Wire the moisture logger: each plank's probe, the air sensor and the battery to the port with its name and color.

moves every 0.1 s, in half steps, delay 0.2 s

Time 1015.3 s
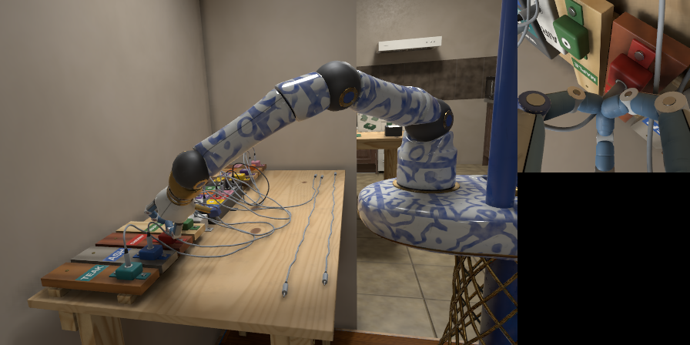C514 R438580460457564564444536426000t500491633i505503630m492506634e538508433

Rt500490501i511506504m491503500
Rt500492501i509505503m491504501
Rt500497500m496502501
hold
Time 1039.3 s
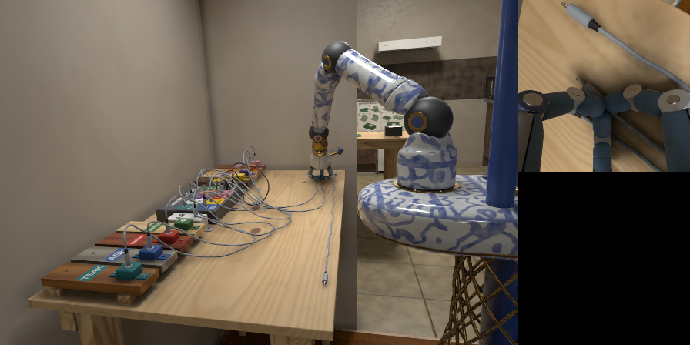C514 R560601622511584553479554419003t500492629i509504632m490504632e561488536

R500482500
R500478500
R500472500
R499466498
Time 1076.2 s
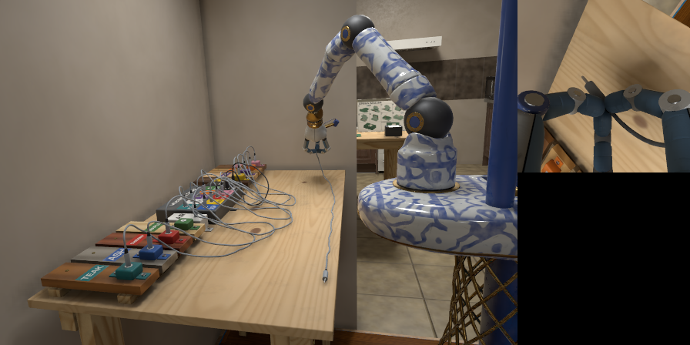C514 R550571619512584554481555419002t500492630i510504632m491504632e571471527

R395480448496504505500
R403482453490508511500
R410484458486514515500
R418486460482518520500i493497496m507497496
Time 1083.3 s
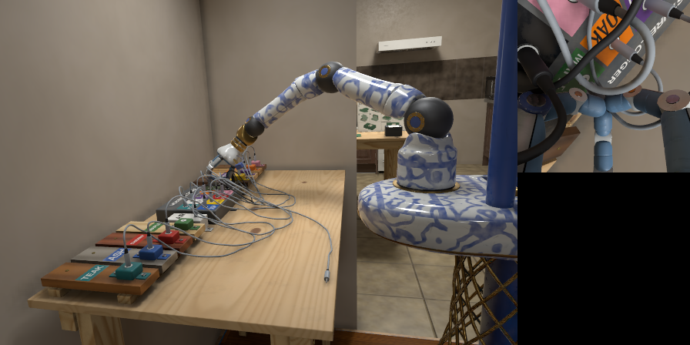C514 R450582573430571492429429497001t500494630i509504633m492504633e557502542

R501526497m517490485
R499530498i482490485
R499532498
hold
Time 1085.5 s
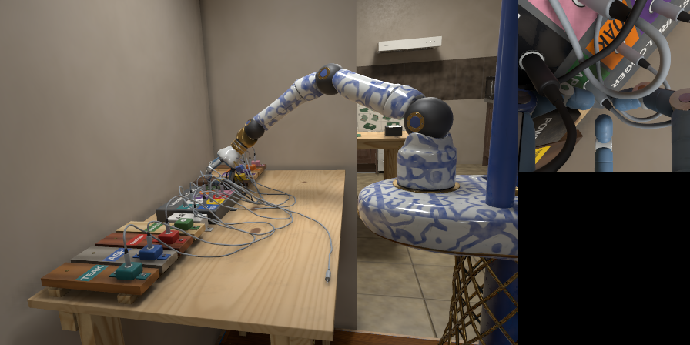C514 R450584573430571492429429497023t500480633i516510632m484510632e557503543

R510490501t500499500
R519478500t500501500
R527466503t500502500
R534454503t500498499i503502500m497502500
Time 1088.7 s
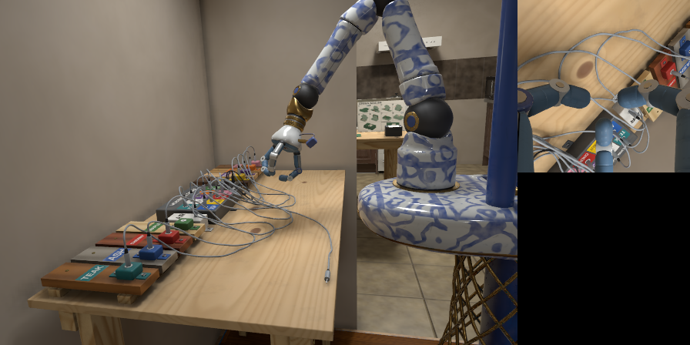C514 R507565490459584465412453491030t500477632i520512632m480512632e586454505

R545530392493490488500
R545530392493492488500
R545530395493492488500
R540532399491492489500
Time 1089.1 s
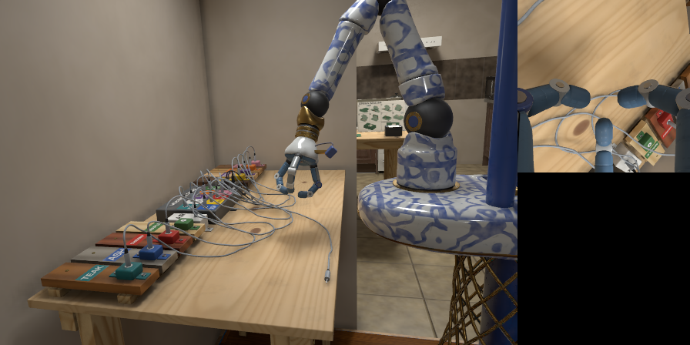C514 R517571465469585458409461487030t500477632i520512632m480512632e583454502

R536538411492492491500
R532542425495492491500
R527546435496494493500
R525548444494496494500
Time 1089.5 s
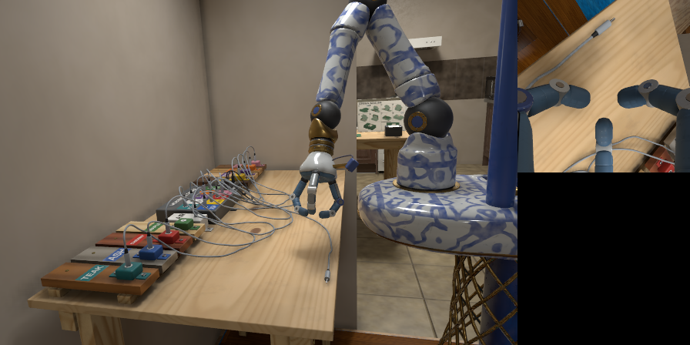C514 R526578443479585452407468484030t500477632i520512632m480512632e571459505

R523550452495496496500
R520550456498496497500
R515542463498498497500
R511532475498498497500
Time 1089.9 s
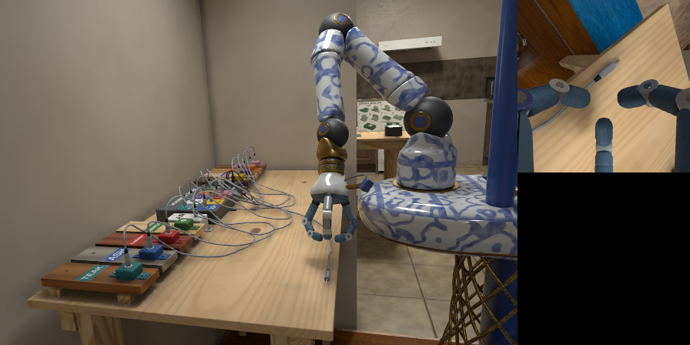C514 R533589429485584448406471481030t500477632i520512632m480512632e549479515

R507518489
hold
hold
hold
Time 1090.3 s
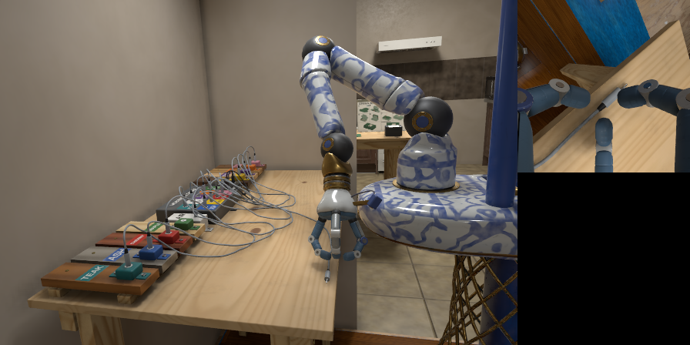C514 R534594424487584447406473480030t500477632i520512632m480512632e543486515

R490512499t500501500i499499500m501499500
R482520497500502500500t500507497i491495495m508495495
R477522497t500502500i498499500m501499500
R480522498t500504498i494497497m506497497
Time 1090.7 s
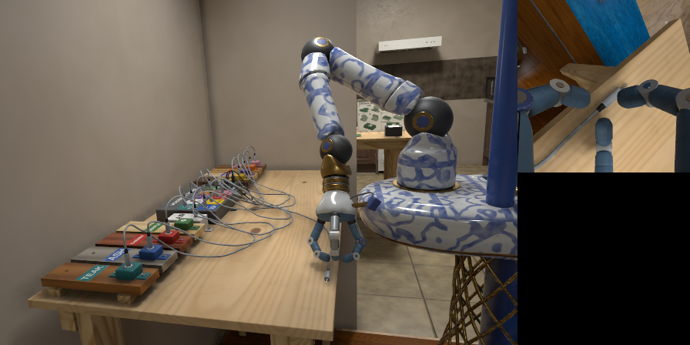C514 R533595424487584447406473480029t500478632i519511632m481511632e542487515

R486520496501502502500t500512493i485491489m515491489e496510500
R492520498t500501500i498499500m502499500e497512506
R497518502t500507497i491495495m509495495e499504503
R500516500t500493505i509506507m491505507e501498502
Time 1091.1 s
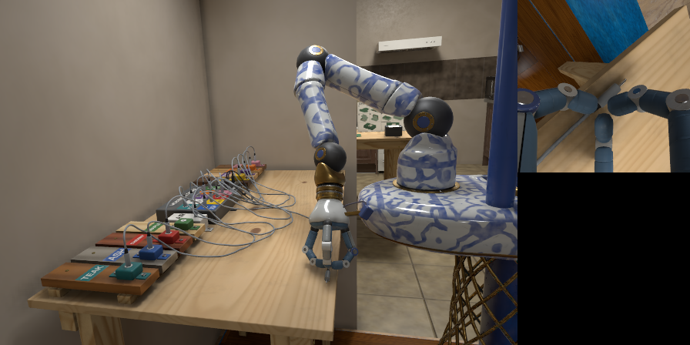C514 R529600423486584448406473481003t500488627i507504626m493504625e539494515

Rm492504506e504492500
Rt500493504m490506507
Rt500496503i505503503m491504506
Rt500496503i502501501m491504505
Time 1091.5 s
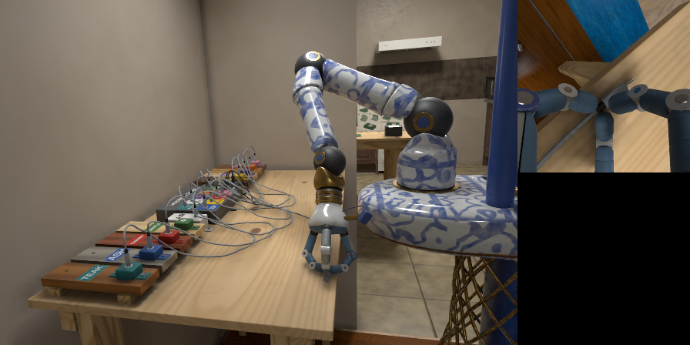C514 R529601423486584448406473481016t500484631i515509632m488508630e538496516

Rt500501502i498498500m497500503
R500508500t500504502i496497500m502497501
Ri496497500
Rt500504501i496498500m503496500
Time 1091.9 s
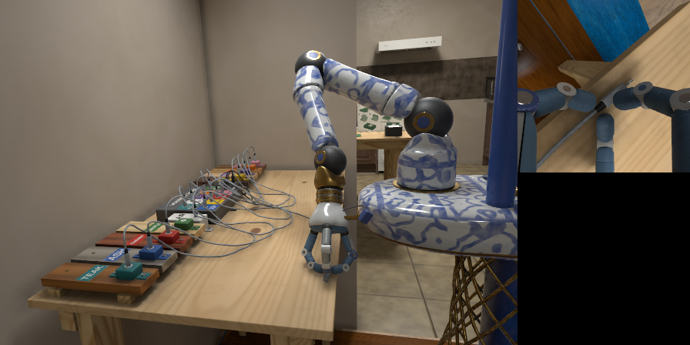C514 R529601424486584448406472481016t500485632i515508633m487510632e538495516

Rt500504501i498499500m503496500
Rt500504500i500501500m503496500
Rt500499500m503496500
Rm501498500
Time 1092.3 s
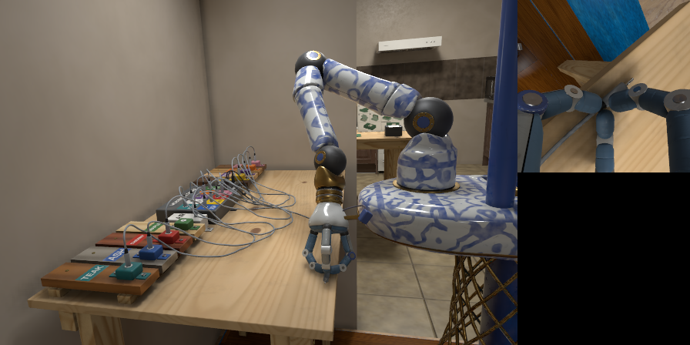C514 R529601424486584448406472481008t500490633i512507632m491507632e538495516

Rt500502499i497498499m501498498
Rt500504498i495497497m503497496
Rm503497497
Rt500504498
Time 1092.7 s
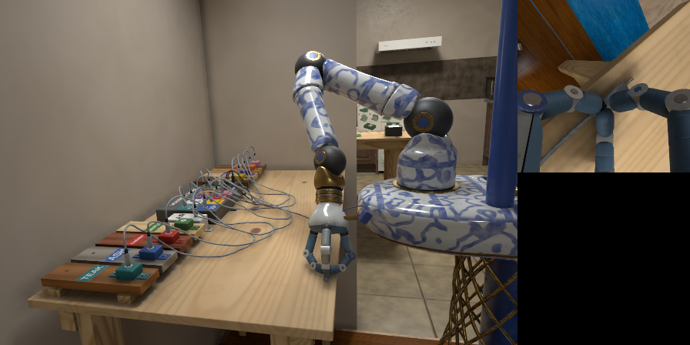C514 R529601424486584448406472481007t500490632i512507632m492506632e538496516

Ri497498499m504496497
R501500497t500504497i497498499m505495496
R501494497
R502488499t500504498i499499500
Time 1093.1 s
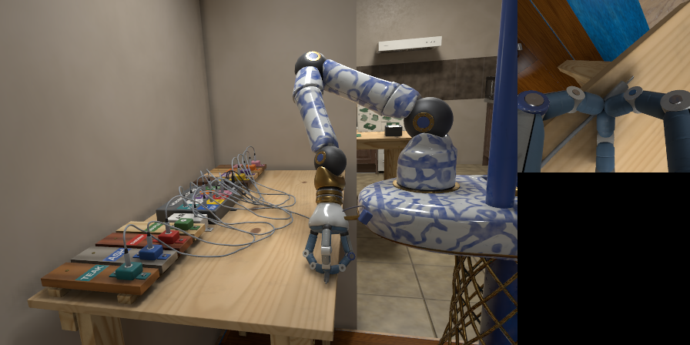C514 R529601424486584448406473481003t500491632i508504629m492507632e538495516

R501484502t500503498i500500501m503496497
R500480500
R500476500t500503498
R502470499
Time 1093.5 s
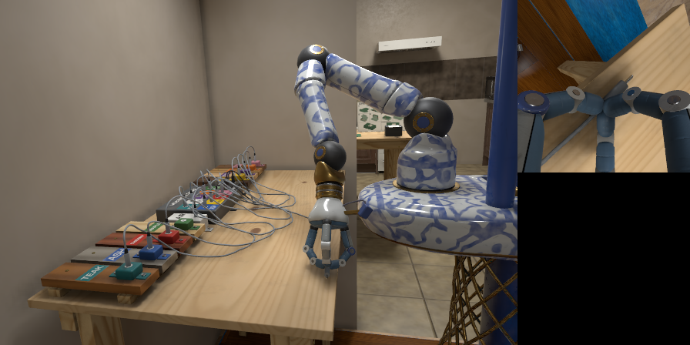C514 R529598424486584448406473481002t500491632i507504629m492507632e540491515

R500468500
R502480499
R502496499
hold
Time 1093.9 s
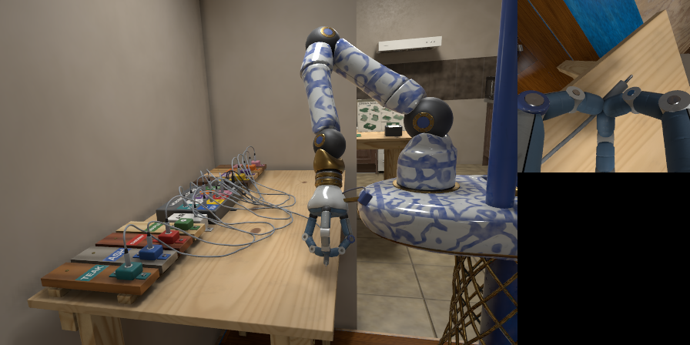C514 R529590423486584448406473481002t500491632i507504629m492507632e546479510

hold
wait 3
R501506502
hold
hold
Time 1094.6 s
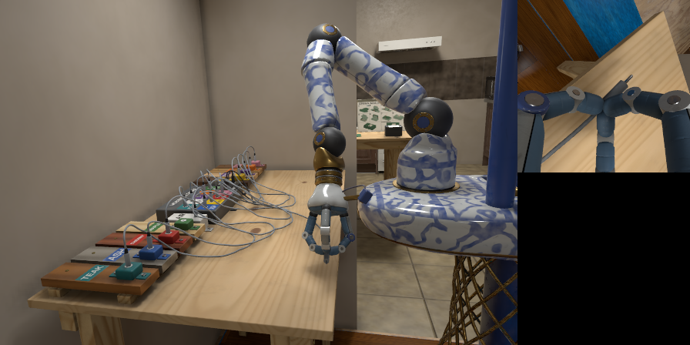C514 R529590423486584448406473481002t500491632i507504629m492507632e546479510

R502504499
hold
R498498504503498501500
R489484509512494500500
R479470512518492503500
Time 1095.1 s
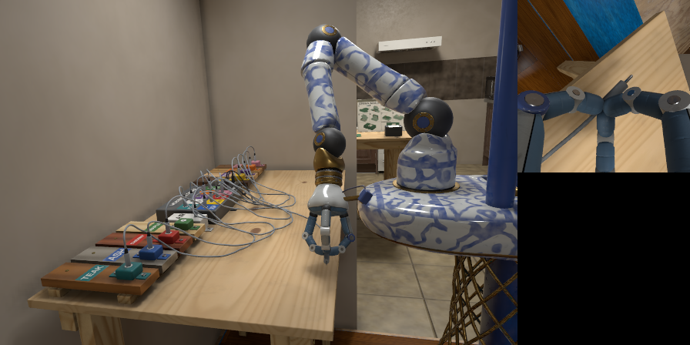C514 R529590424486584448406473481002t500491632i507504629m492507632e546480510

R471456506517492506500e615390330
R471454510517492506500e602432377
R472460516521490504500t500504498i499499500m505495496e582458419
R460458523528488504500
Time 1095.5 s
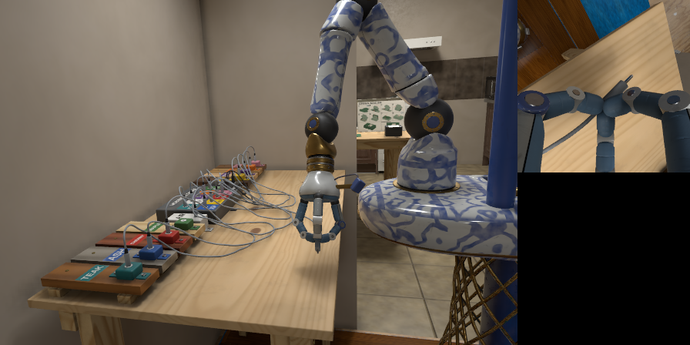C514 R524583426487590457408474472002t500491632i507504629m492507632e561460483

R441452535536484506500t500505497i498499499
R424452545544480507500m506494495
R414456551546480507500
R411460553547480509500
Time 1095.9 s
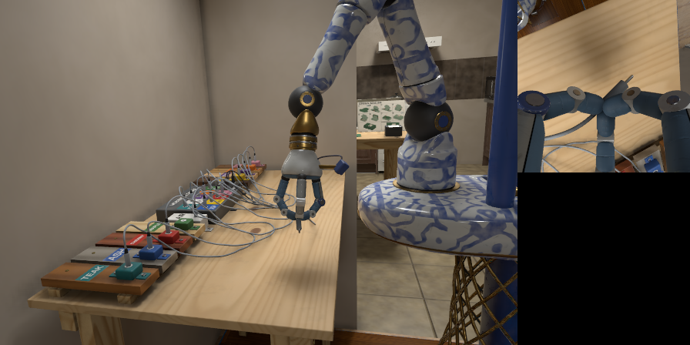C514 R514572433487596477413478457002t500491632i507504629m493507633e573454470

R412462552547480509500
R409462551547480509500
R409464551546480510500
R409468551546480510500
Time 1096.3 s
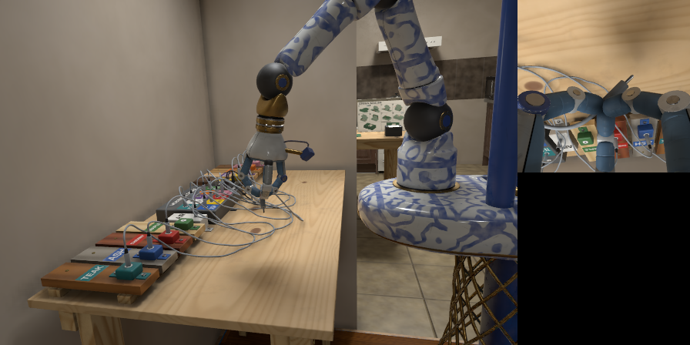C514 R495562445483598508422491439002t500491632i507504629m493507633e571456463

R409474551547478509500
R408482552546478507500
R407490555545478508500
R407502555545478508500
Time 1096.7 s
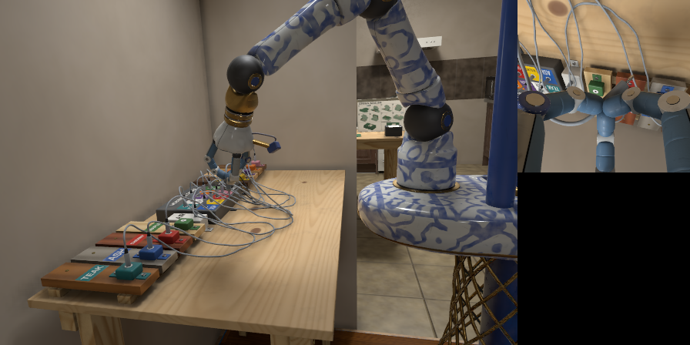C514 R475553457473589537432509427002t500491632i507504629m493507633e563462456

R411512553545480508500e457552463
R420524550537482508500e460550468
R436538545527486507500
R454552541516492504500
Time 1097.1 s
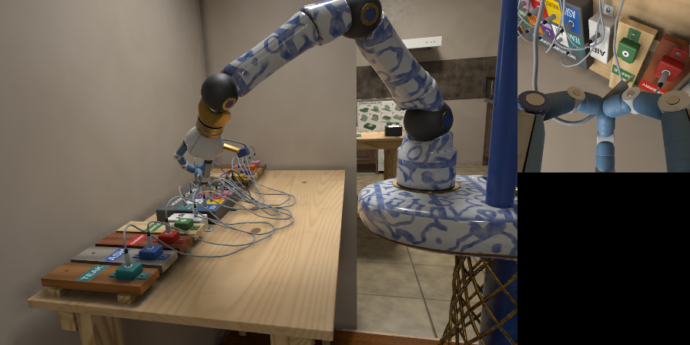C514 R453552471461570559443532425002t500491632i507504629m493507633e550475448

R465564535508494502500
R474568531504496500500
R483566526
R490554518
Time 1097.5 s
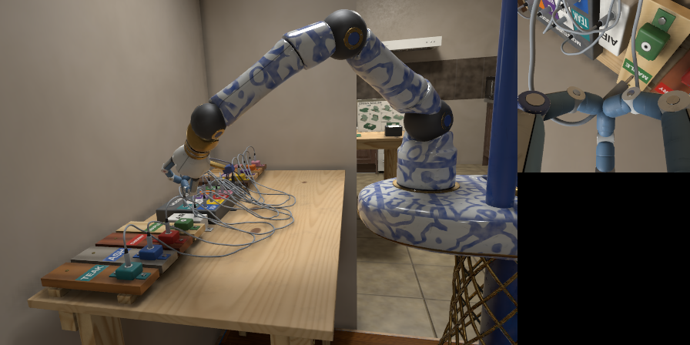C514 R445563479457565563445537425002t500491632i507504629m493507633e543485446

R494540513t500504498i500500501m504495497
R497524506
R499512503
R500504500
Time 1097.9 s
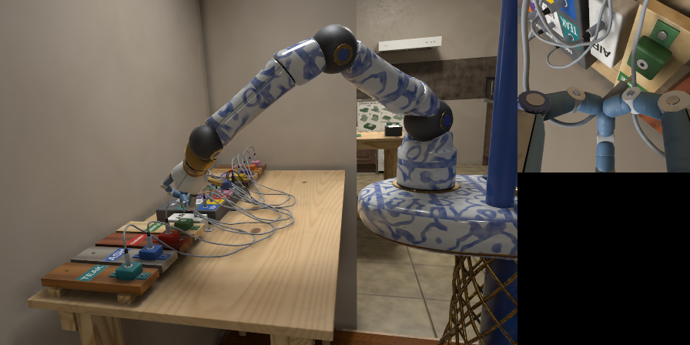C514 R443571482457564563445537425002t500491632i507504630m493507633e539489446

hold
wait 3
R500500500
hold
hold
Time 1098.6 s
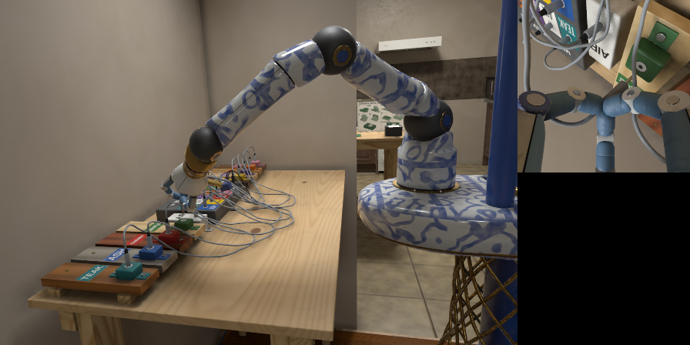C514 R443572482457565563445537425002t500492633i507504630m493507633e539490446

R504510500
R508516498
R503516498
R498516501
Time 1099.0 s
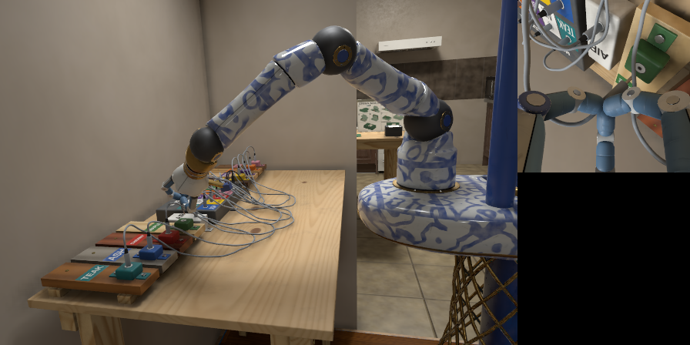C514 R444573481457565563445537425002t500492633i507504630m493507633e539490446

R495516503
R495514503
R497510502
R497508502
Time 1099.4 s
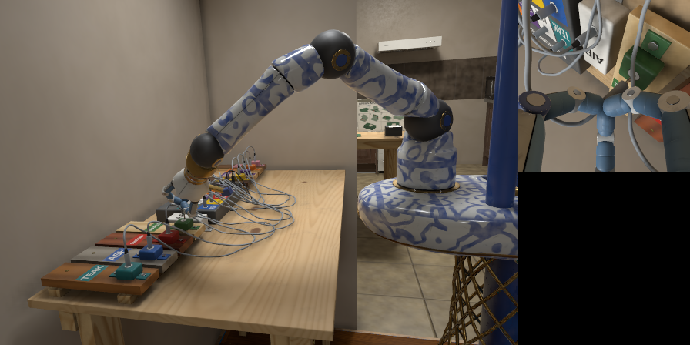C514 R443576482457565563445537425002t500492633i507504630m493507633e538492445

R500508500
R502510499
R502508499
Rt500503498i501500500m503496497
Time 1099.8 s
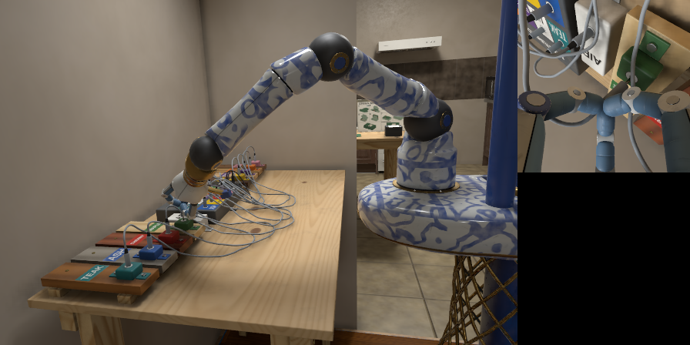C514 R443577482457565563445537425002t500492633i507504630m492507633e537493445

Ri500500501m504496497
Rt500504498i499500500m504495496
Rt500505497i497498499m506494495
R502508499t500509494i493496495m511492491
R503512498t500513491i489493491m516489486
R502516496m516489485
